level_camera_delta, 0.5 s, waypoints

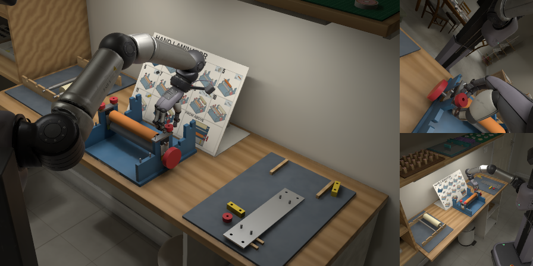R -73 775 1248, 0 100 0, -77 0 -63, 30, tips 13 18 105, 20 61 106, 5 60 105, -8 34 55. Base. Camera 1779, 1 54 84, 100 -2 0

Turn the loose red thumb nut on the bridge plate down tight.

R500500500500499500489t500506500i499494500m500495500r499500500 B500500500
